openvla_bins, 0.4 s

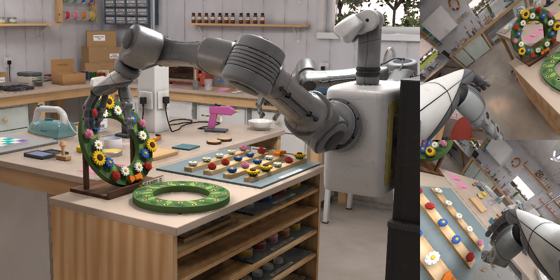R 227 -95 2523, -14 91 38, -92 -26 29, 33, tips 15 26 134, 25 75 136, 6 75 135, -11 43 71. L -241 -36 1617, -1 98 19, 84 11 -53, 104, tips 9 10 133, 25 -112 135, 6 -113 135, -11 -113 131. Base. Camera 1421, 1 -98 -19

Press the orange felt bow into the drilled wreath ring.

160 150 130 89 172 120 81 128 128 128 128 128 128 128 128 128 128 128 128 128 128 128 128 128 128 255 128 128 128 128 128 128 128 128 128 128 128 128 128 128 128
